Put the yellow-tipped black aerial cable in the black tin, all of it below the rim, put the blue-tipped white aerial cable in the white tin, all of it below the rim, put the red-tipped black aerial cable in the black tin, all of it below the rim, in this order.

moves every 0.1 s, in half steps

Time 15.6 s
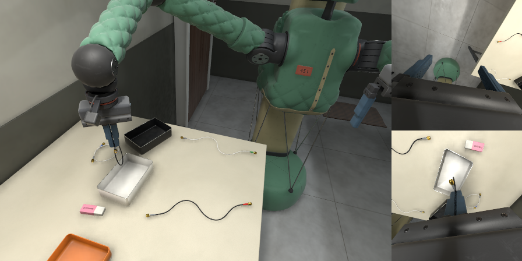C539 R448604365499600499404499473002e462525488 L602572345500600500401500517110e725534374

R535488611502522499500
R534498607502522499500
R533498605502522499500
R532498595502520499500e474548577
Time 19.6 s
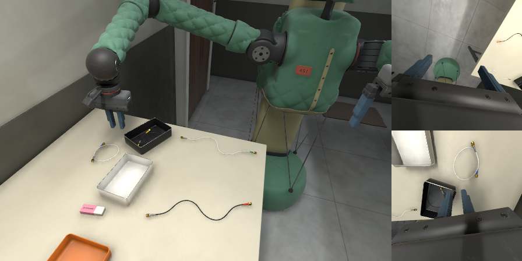C539 R435619398501600501401500512026e451543525 L602572345500600500401500517110e724534374

R412504449498476501500e518448402
R409512447498476501500e511480400
R425524457499480503500e507498413
R458536477
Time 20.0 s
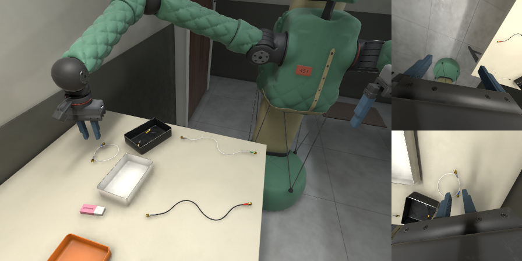C539 R418623388501600501400501496026e453537508 L602572345500600500401500517110e725534374

R485532493
R498512501
hold
hold
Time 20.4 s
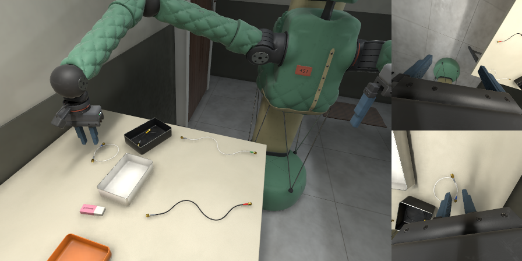C539 R417626387500600500400500496026e453538506 L602572345500600500401500517110e725534374

hold
R501524504
R500546506
R500552506
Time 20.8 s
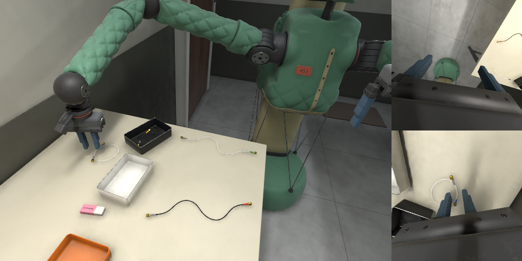C539 R416634388500600500400500496026e452540505 L602572345500600500401500517110e725534374

R503542503
R503526503
R503516503
hold
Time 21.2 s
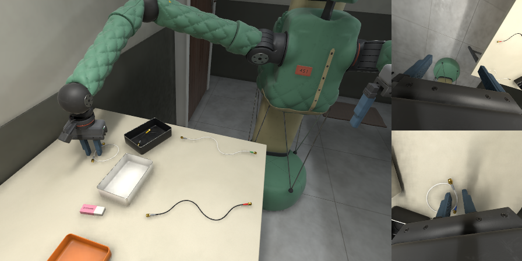C539 R416640388500600500400500496026e451543504 L602572345500600500401500517110e725534374

R503498503
R501496502500500500474
R501496502
hold
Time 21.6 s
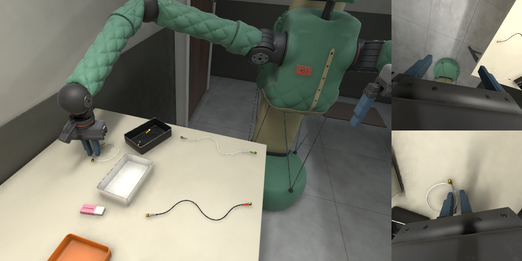C539 R416640388500600500400500496005e451543503 L602572345500600500401500517110e725534374

hold
R503492503
R503470503
R503444503
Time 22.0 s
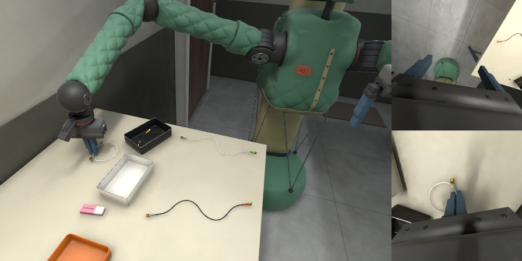C539 R416638388500600500400500496002e452543504 L602572345500600500401500517110e725534374

R503434503e509478488
R501444504
R501466502
hold
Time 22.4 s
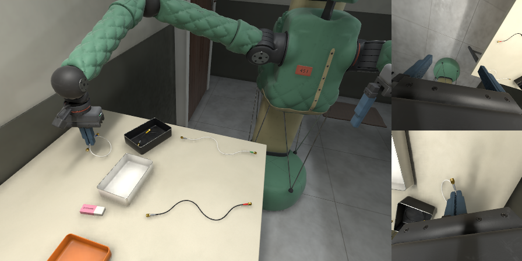C539 R416628388500600500400500496002e453539506 L602572345500600500401500517110e725534374

hold
hold
hold
hold
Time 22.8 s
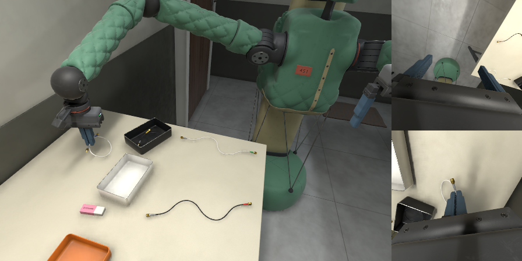C539 R416628388500600500400500496002e453539506 L602572345500600500401500517110e725534374

hold
R503496503
hold
hold
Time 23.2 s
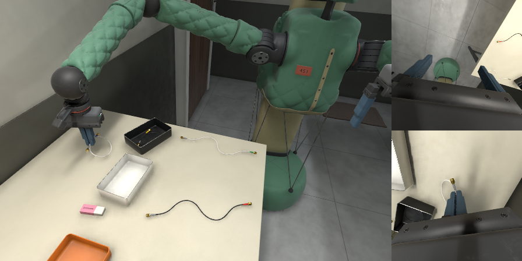C539 R416628388500600500400500496002e453539506 L602572345500600500401500517110e725534374

hold
R503468503
R503438503
R503410503
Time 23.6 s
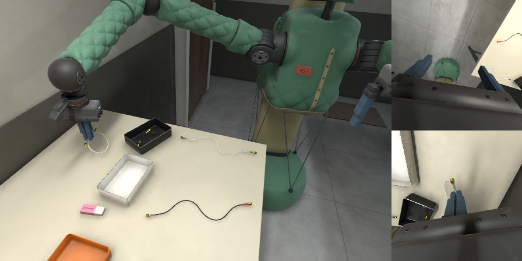C539 R416620388500600500400500496002e453537507 L602572345500600500401500517110e725534374

R508398499500498500500
R535414479500494500500
R564442460500488500500e524458449
R585470446500484500500
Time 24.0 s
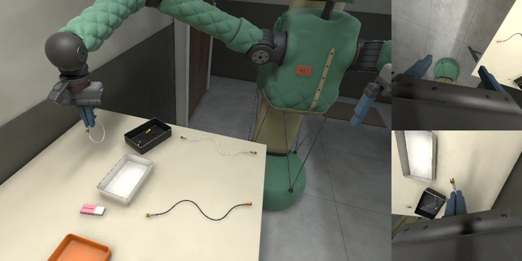C539 R425604382500600500400500490002e457529505 L602572345500600500401500517110e725534374

R592488442500482500500 L503498501
R597496440500482500500
R596498441499482498500
R591508444499482498500
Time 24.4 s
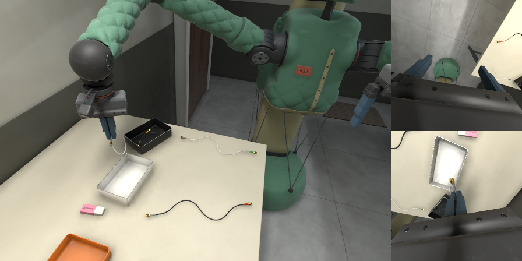C539 R445605368500600501403500477002e461523494 L602572345500600500401500517110e725534374

R577522454498484501500
R549550472498490501500e512506443 L501498502
R519572489
R495574493499506498500
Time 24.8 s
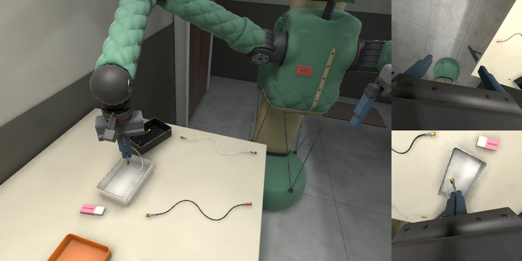C539 R454617362500600500404500471002e463524485 L602572345500600500401500517110e724534374

R483566487500514500500
R476554479498522501500
R472542474498526501500 L505496502
R476540479500520500500 L505496502
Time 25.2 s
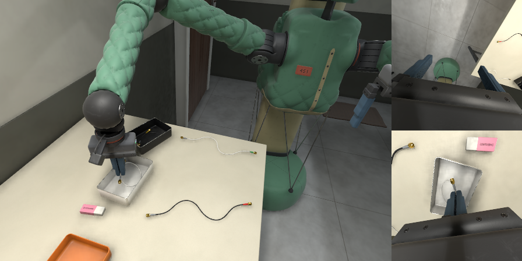C539 R449628358500600500401500485002e463528477 L602572345500600500401500517110e725534374

R481540488500510500500
R488540496
R494536500
R498520501
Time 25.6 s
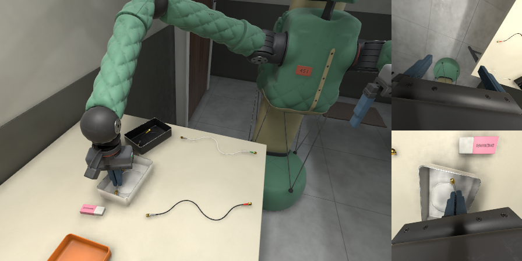C539 R445639356501600500401501489002e463533473 L602572345500600500401500517110e724534374

R501506502499500503512
hold
hold
R501494502
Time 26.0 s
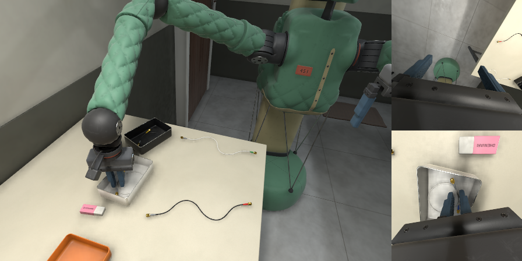C539 R445639356499600500401499489014e463533472 L602572345500600500401500517110e725534374

hold
hold
hold
hold
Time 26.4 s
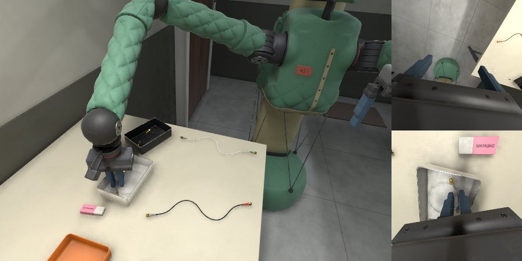C539 R445639356500600500401500489014e463533472 L602572345500600500401500517110e725534374

R503464503
R505428502e512482492
R512402498e516470492
R528400494500500500503e519468489
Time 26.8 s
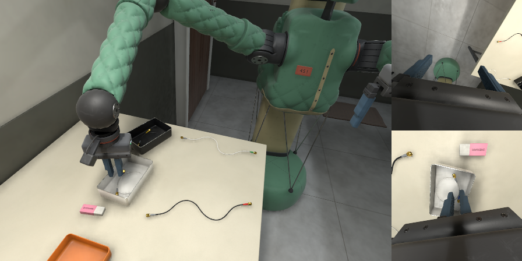C539 R447624355500600499401499489014e464528475 L602572345500600500401500517110e725534374

R570434482500492500500e525474470
R610472469502482499506e533480448
R627496463502476499500e535488437
R632502459500470500503e536492434 L503498501
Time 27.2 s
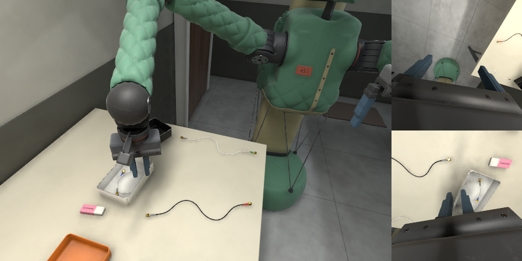C539 R470619348500600500403500475023e470521470 L602572345500600500401500517110e724534374

R633504461500466500500e537494432
R630502465500466500503e540496428 L503494503
R631506464499466498500e543500425 L501496504
R621514465499468498500
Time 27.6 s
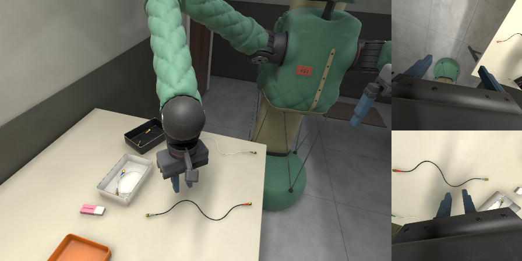C539 R494620340500600500411500455026e478518458 L602572345500600500401500517110e724534374

R583528477500474500500
R543538491500482500500
R515526499
hold
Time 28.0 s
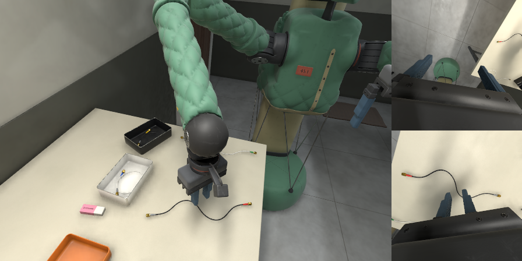C539 R506627337500600501418500443026e481520451 L602572345500600500401500517110e724534374

R503496503
hold
R503496501
hold
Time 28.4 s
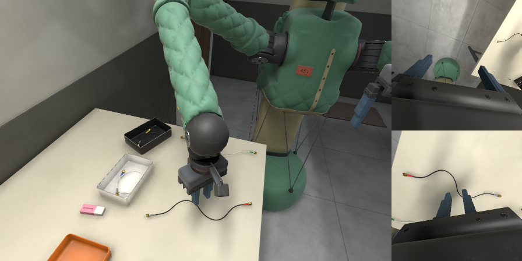C539 R506627337500600500418500443026e482520451 L602572345500600500401500517110e724534374

R498496501
R498496501
hold
R503496501
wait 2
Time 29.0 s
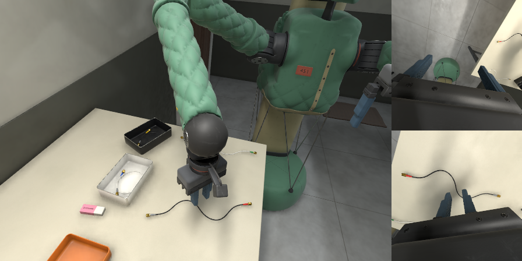C539 R506627336500600500418500443026e481520451 L602572345500600500401500517110e724534374

R504520505
R505542507
R504548505
R503542501
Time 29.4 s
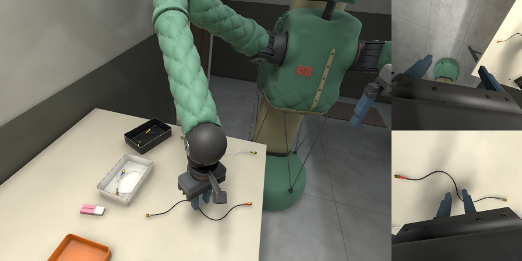C539 R506635337500600500418500443026e481523449 L602572345500600500401500517110e724534374

R503530501
R501518504
R501506504
R503498501
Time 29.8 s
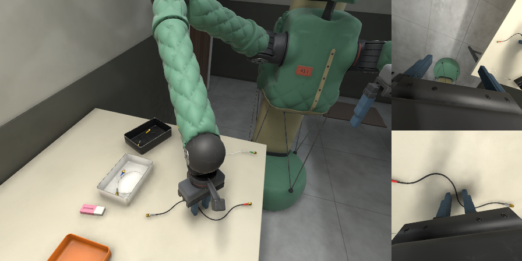C539 R506640337500600500418500443026e481525447 L602572345500600500401500517110e724534374

hold
R503498501500500500474
hold
hold
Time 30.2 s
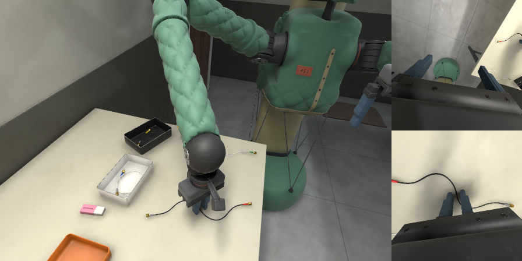C539 R506640337500600500418500443007e481525447 L602572345500600500401500517110e724534374

hold
hold
hold
R501484502
R501458502
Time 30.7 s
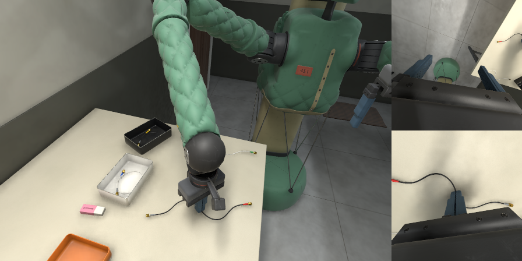C539 R506638337500600500418500443001e481525448 L602572345500600500401500517110e724534374

R503426501
R503402503
R503388501e493492517
R503388501e492498513
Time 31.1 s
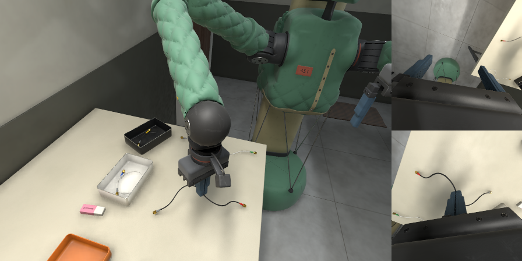C539 R506621337500600500418500443001e480519454 L602572345500600500401500517110e724534374

R501406502
R503430501
R503456501
hold
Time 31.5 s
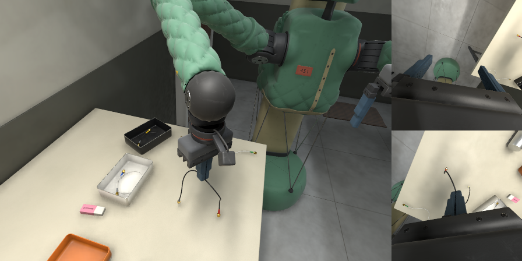C539 R506605337500600500418500443001e480516457 L602572345500600500401500517110e724534374

hold
hold
hold
hold
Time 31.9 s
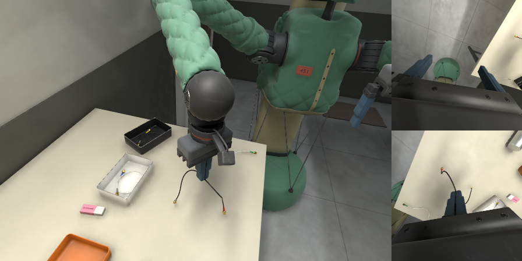C539 R506605337500600500418500443001e480516458 L602572345500600500401500517110e724534374

R505494502
hold
hold
hold
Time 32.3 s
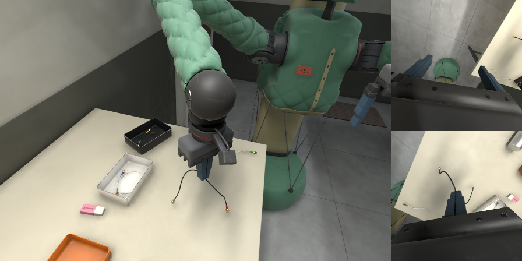C539 R506605337500600500418500443001e480516458 L602572345500600500401500517110e724534374

hold
hold
R503496503
hold
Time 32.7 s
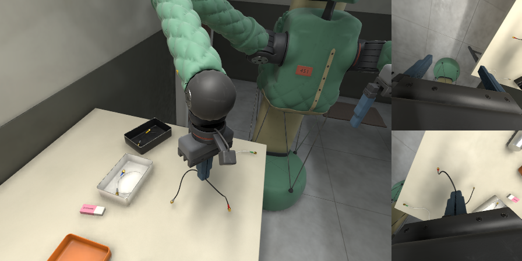C539 R506605337500600500418500443001e480516458 L602572345500600500401500517110e724534374

hold
hold
hold
R494480513498508501500
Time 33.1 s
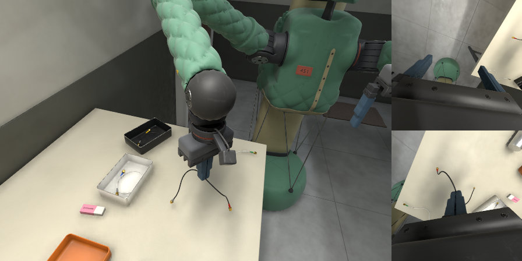C539 R506605337500600500418500443001e480516458 L602572345500600500401500517110e724534374

R485460524494516502500
R475442537492524501500
R468438547492532501500
R458446555492542503500
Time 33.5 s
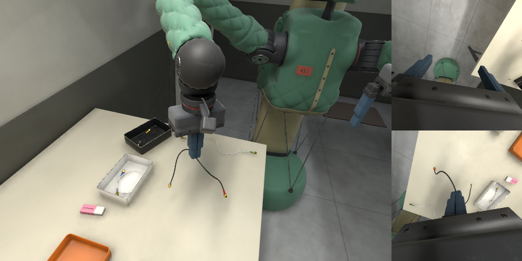C539 R501595344499600495409497458001e476512469 L602572345500600500401500517110e724534374

R456462560491550503500
R449478567486556503500
R446488570486558503500
R444492575486560503500
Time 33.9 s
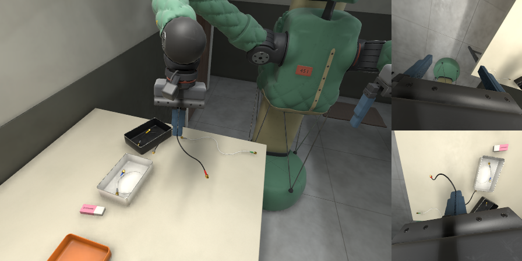C539 R488590360493599486400493504001e471509488 L602572345500600500401500517110e724534374

R443494578487562505500e489492570
R443494578487562505500e494490566
R444494575486562503500e496494565
R443496578486562503500
